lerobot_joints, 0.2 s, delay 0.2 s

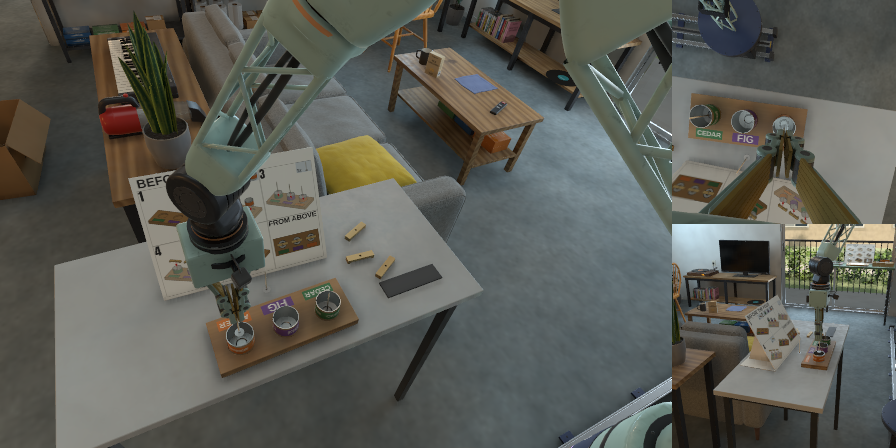R joints -42 46 102 0 32 41, 609 528 150, 0 0 -100, -3 100 0, 2. Torso joints 260. Base. Camera 172 569 872, 59 -33 -73, -41 -91 8
{"j1.pos": -42.3, "j2.pos": 46.2, "j3.pos": 102.3, "j4.pos": 0.3, "j5.pos": 31.7, "j6.pos": 40.5, "grip.pos": 1, "t1.pos": 259.8, "forward.pos": 0.0, "left.pos": 0.0, "turn_left.pos": 0.0}

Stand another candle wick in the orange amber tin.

{"j1.pos": -42.3, "j2.pos": 46.7, "j3.pos": 102.3, "j4.pos": 0.2, "j5.pos": 31.2, "j6.pos": 40.7, "grip.pos": 0, "t1.pos": 259.8, "forward.pos": 0.0, "left.pos": 0.1, "turn_left.pos": 0.0}
